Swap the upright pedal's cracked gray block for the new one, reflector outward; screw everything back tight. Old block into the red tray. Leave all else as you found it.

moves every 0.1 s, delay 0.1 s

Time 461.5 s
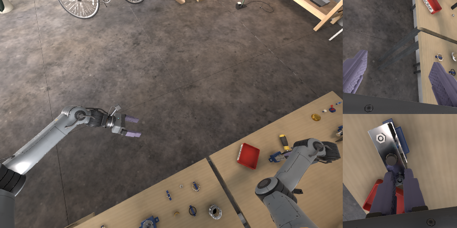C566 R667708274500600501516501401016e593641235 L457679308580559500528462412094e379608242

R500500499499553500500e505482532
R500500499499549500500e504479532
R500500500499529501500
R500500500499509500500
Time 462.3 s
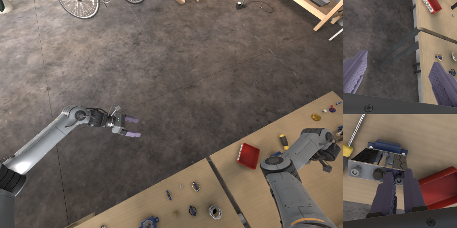C566 R667708274500600500434500425016e595631251 L457679308580559500528462412094e379608242

hold
hold
hold
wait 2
R500500499500477500500e500500501
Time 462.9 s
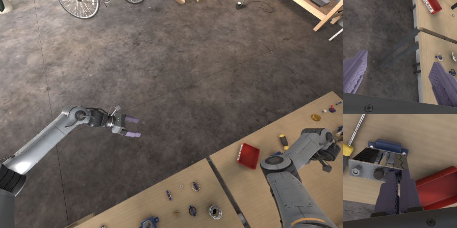C566 R667708274500600500434500425009e595631252 L457679308580559500528462412094e379608242

R500500499500454500500
R500500499500448500500e499513480
R500500499500447500500
R500500499500446500500e498514474
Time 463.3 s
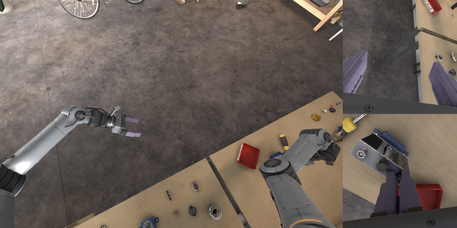C566 R667708274500600500483500402009e595634248 L457678308580559500528462412094e379608242

R500500500500447500500
R500500500499447500500
R500500500499447500500
R500500500500446500500
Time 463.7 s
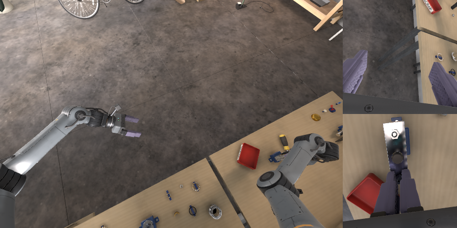C566 R667708274500600500560500420009e594639238 L457679308580559500528462412094e379608242

R500500500500446500500
R500500500500447500500
R500500500500447500500
R500500500500447500500
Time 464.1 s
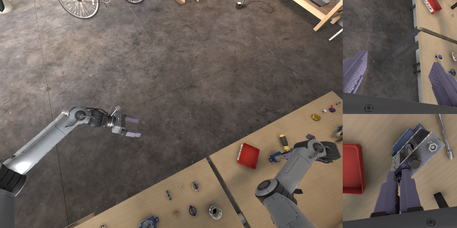C566 R667708274500600500599500490009e592642231 L457679308580559500528462412094e379608242

R500500500500447500500
R500500500500447500500
R500500500500447500500
R499500500500446500500
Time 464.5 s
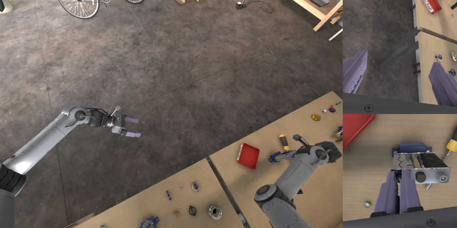C566 R667708274500600500576500565009e591644227 L457679308580559500528462412094e379608242

R499500500500447500500
R499500500500447500500
R499500500500447500500
R499500500500447500500
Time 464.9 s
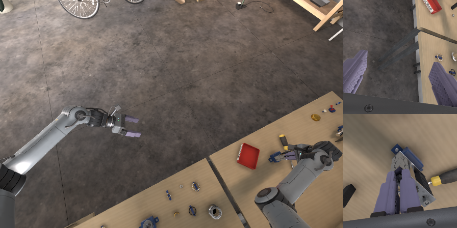C566 R667708274500600500504500600009e592644225 L457679308580559500528462412094e379608242

R499500500500447500500
R499500500500446500500
R499500500500447500500
R499500500499447500500e515495498
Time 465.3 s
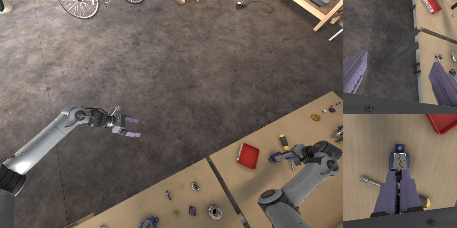C566 R667708274500600500429500571009e594644224 L457679308580559500528462412094e379608242

R499500500499447500500
R499500500500447500500
R500500500500447500500
R500500500500447500500
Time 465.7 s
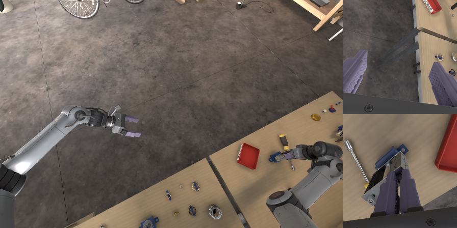C566 R667707274500600500400500497009e601641223 L457678308580559500528462412094e378608242

R500500500500447500500
R500500500500447500500
R500500500500447500500
R500500500500447500500
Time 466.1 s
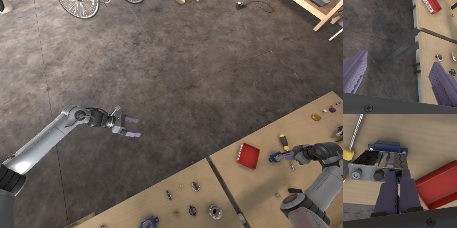C566 R667707274500600500434500424009e610636221 L457679308580559500528462412094e379608242

R500500500500447499500
R500500500500447499500e516488492
R500500500500447500500
R500500501500447500500
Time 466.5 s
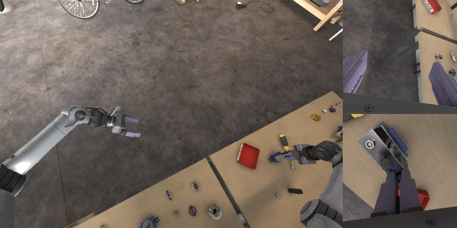C566 R667707274500600500511500401009e619630217 L457679308580559500528462412094e379608242

R500500500500448500500
R500500501500448500500
R500500501500447500500
R500500501501447500500e510489497
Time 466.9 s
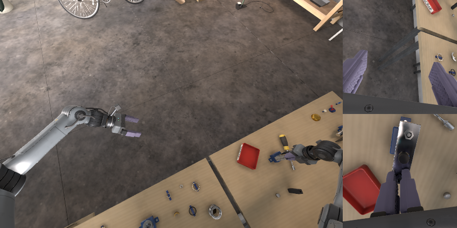C566 R667707274500600500580500439009e626623215 L457679308580559500528462412094e379608242

R500500501501447500500
R500500501500447500500
R499500502500447500500e518475499
R499500502501447500500e524465502
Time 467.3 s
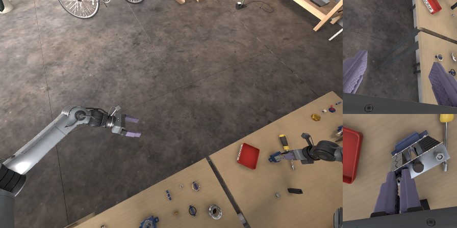C566 R667707274500600500599500517009e631618214 L457679308580559500528462412094e379608242

R499500501501451500510e522464504
R499500501500470500507
R499500501500490500500
hold
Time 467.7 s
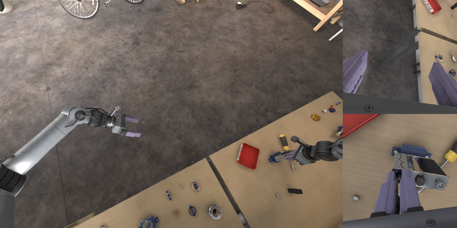C566 R667707274500600500567500574009e639605215 L457679308581559500528462412094e379608242

hold
hold
hold
hold
hold
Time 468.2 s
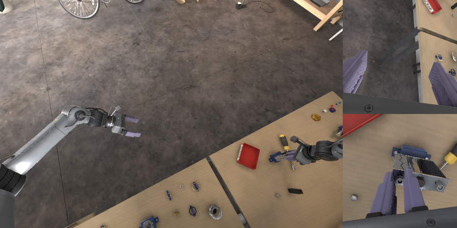C566 R667707274500600500566500575016e639605215 L457679308580559500528462412094e379608242

R500500500500523500500e502497501
R500500500500546500500
R500499500500554500500
R499500499500554500500
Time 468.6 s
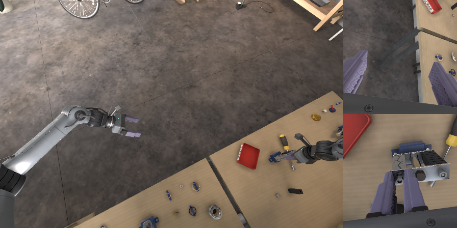C566 R667707274500600500592500539016e639604215 L457678308580559500528462412094e379608242

R500500500500554500500
R501500500500555500500e491515499
R500501500499555500500
R499501500500554500500
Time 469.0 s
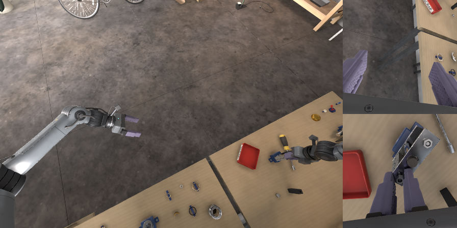C566 R667707274500600500590500457016e636610214 L457678308580559500528462412094e379608242

R500500501500554500500
R501500499500554500500e490515500
R500500500500554500500
R499501499500554500500
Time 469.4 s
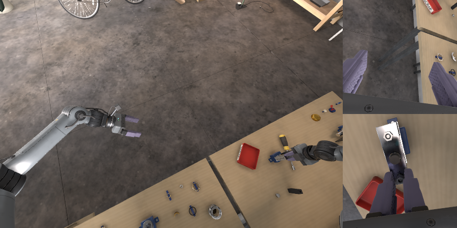C566 R667707274500600500529500404016e632616213 L457679308580559500528462412094e379608242

R500500500500554500500
R500500501500555500500e489513504
R500500501500555500500
R500500500500554500500
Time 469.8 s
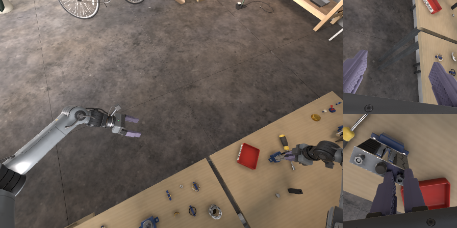C566 R667707274500600500448500415016e628622214 L457679308580559500528462412094e379608242

R500500499499554500500e487513505
R500500500500554501500e483516508
R499501501500554500500
R500500500499554500500
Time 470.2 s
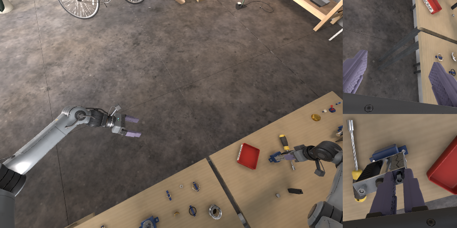C566 R667707274500600500402500481016e621628216 L457679308580559500528462412094e379608242

R501500500500554500500
R501500500500554500500e480515507
R499501500500554500500
R499500501500554500500
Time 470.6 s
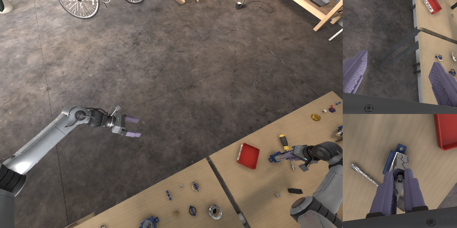C566 R667707274500600500420499561016e614634219 L457679308580559500528462412094e379608242

R500500500499554500500
R501500500499554500500
R500500500500554499500
R500500500500554499500
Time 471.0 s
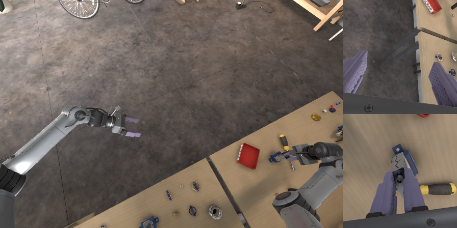C566 R667707274499600500492500600016e604639223 L457679308580559500528462412094e379608242

R500500500500553500500
R501500500500553500500
R500500500499554499500
R500500500499554499500
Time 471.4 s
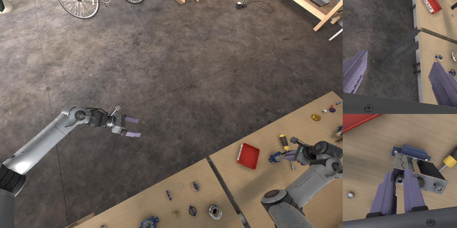C566 R667707274499600500569500573016e596643224 L457679308580559500528462412094e379608242

R500500500500554500500
R501499500500554500500
R500500500500554499500
R500500500500554499500
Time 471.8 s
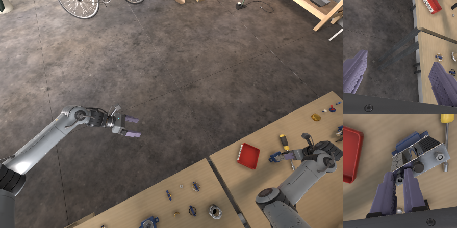C566 R667707274499600500600501497016e592644225 L457679308580559500528462412094e379608242

R500500500500554500500
R501500500499553500500
R501500500499553500500e503496512
R500500500500550500500e505493518
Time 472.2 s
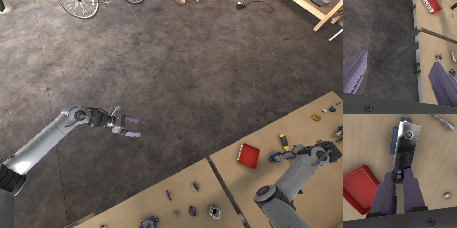C566 R667707274500600500565500424016e591644227 L457679308580559500528462412094e379608242

R500500500500531500500
R500500500499510500500
hold
R500500500500500500484
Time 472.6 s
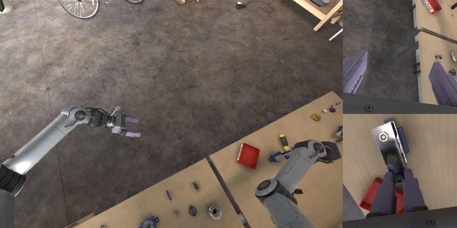C566 R667707274500600500532500405016e592642232 L457679308580559500528462412094e379608242

hold
hold
hold
hold
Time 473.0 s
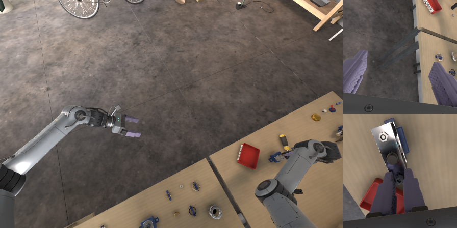C566 R667707274500600500532500405010e592642232 L457679308580559500528462412094e379608242

hold
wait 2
R500500500500477500500e500501499
R500500500500455500500
R500500500500449500500
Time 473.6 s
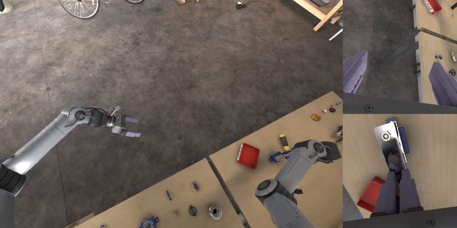C566 R667707274500600500545500411009e592642232 L457679308580559500528462412094e379608242

R500500500500449499500
R500500500500449499500
R500500500500449500500
R500500500500449500500
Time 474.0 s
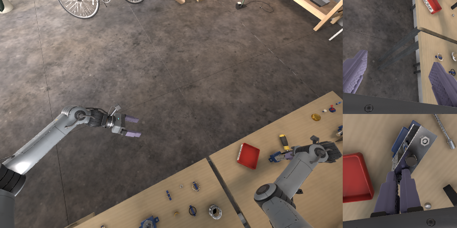C566 R667707274500600500595500469009e591644228 L457678308580559500528462412094e379608242

R500500500500448500500
R500500500500448500500
R500500500500449500500
R500500500500449500500
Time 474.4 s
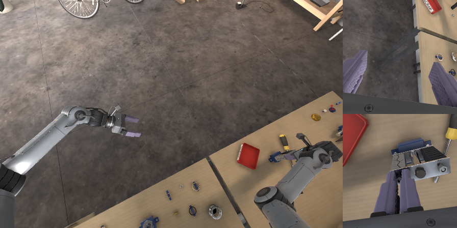C566 R667707274500600500588500547009e591644225 L457678308580559500528462412094e379608242

R500500500500449500500
R500500500500449500500
R500500500500449500500e510496497
R499500500500449500500
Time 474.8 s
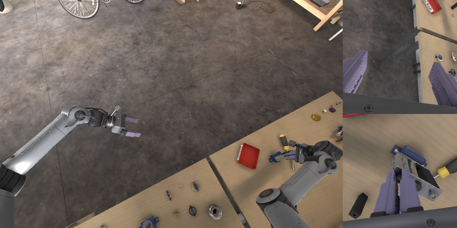C566 R667707274500600500528500596009e593644224 L457678308580559500528462412094e379608242

R499500500500449500500
R499500500500449500500
R499500500500449500500
R499500500500448500500
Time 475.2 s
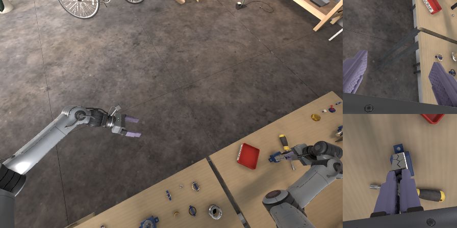C566 R667707274500600500451500587009e598642223 L457679308581559500528462412094e379608242

R499500500500448500500e520491496
R499500500500449500500
R500500500500449500500
R500500500500449500500
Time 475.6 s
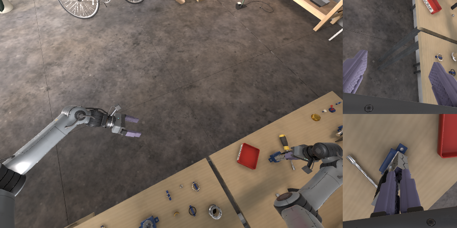C566 R667707274500600500403500526009e606638222 L457679308581559500528462412094e379608242

R499500500500449499500
R499500500500449499500
R499500500500449500500
R499500500500449500500
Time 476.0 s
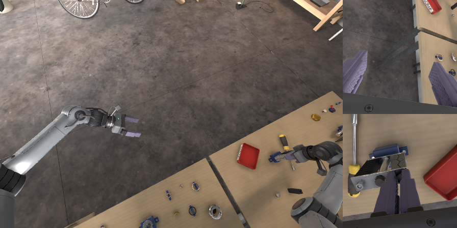C566 R667707274500600500414500449009e615633218 L457679308581559500528462412094e379608242

R500500500500449500500
R500500500500449500500
R500500500500449500500
R499500500500448500500
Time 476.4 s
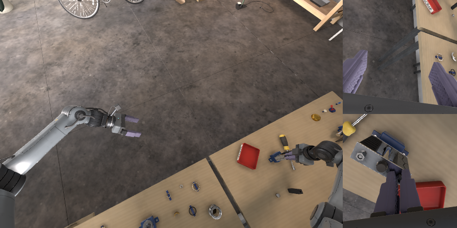C566 R667707274500600500476500403009e623626215 L457679308580559500528462412094e379608242

R499500500500448500500e509490497
R500499500500449500500
R500499500500449500500
R500498500500448500500
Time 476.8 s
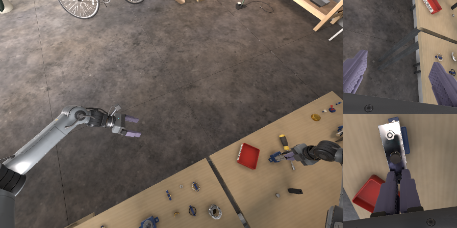C566 R667707274500600500552500415009e628621214 L457679308580559500528462412094e379608242

R499498501500449500500e508489497
R499497501500449500500
R500497500501452500500
R500499500501470500500
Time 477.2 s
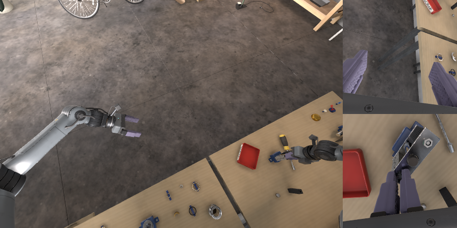C566 R667706274500600499597500477009e633615214 L457679308580559500528462412094e379608242

R500500500500490500500
hold
hold
R499494498500515500500e497505495
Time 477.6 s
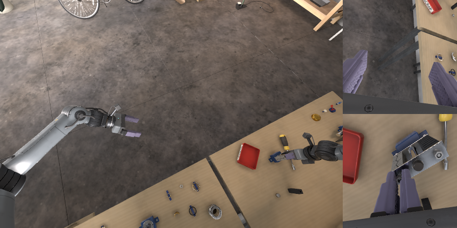C566 R667706274500600500600500504009e634613213 L457679308580559500528462412094e379608242

R497488495500530500500e499502490
R494490487500540500500e501500483
R492493481500547500500e501498476
R487498473500552500500e504492468
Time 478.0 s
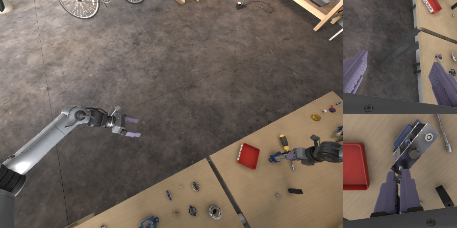C566 R666702271500600500594500466009e634614208 L457679308580559500528462412094e379608242

R484500468500553500500e507484464
R483504465500553501500e507481464
R482509465500554501500e499491466
R482513466500554501500
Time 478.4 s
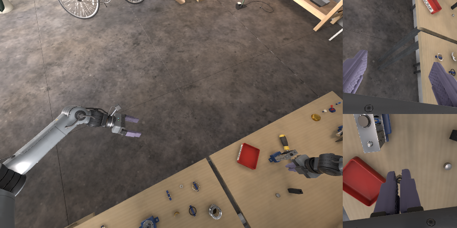C566 R659703258500600500541500409009e636608193 L457679308580559500528462412094e379608242

R483517467500553500500
R485522469500553500500
R486525472500553500500
R488530475499553500500
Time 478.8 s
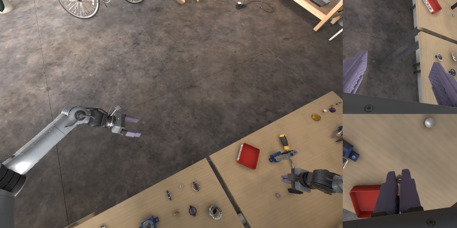C566 R652710243500600500461500408009e627615179 L457678308580559500528462412094e379608242

R490533480499553500500e465529490
R492535485500553500500
R494536489500553500500
R497533493500553499500
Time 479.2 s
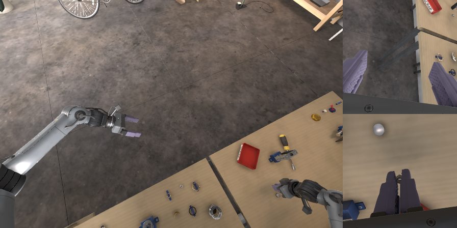C566 R647724234500600500406500466009e613627174 L457679308580559500528462412094e379608242

R498530497500551499500
R499527498500533500500
R500522500500513500511
R502513500
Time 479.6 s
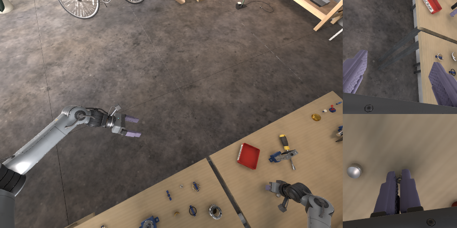C566 R646738232499600500406499535009e602636178 L457679308580559500528462412094e379608242

R501504500500500499500
hold
hold
hold
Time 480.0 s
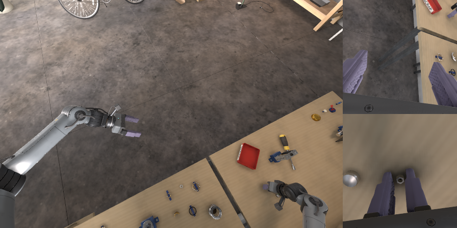C566 R647742232500600500407500537020e602637180 L457679308580559500528462412094e379608242

R500486501500510500500
R500472502500522501500
R502466503500535501500
R505465506500546500500e473518517
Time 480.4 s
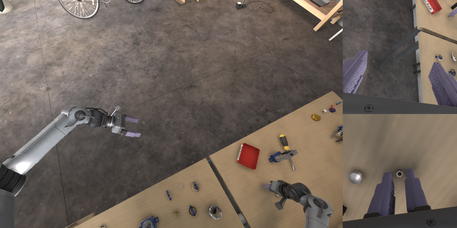C566 R647735232500600500415500552020e599638179 L457679308580559500528462412094e379608242

R507467511500551500500
R509469515500552500500
R514470519500552500500e473518564
R515473521499552500500e469514569
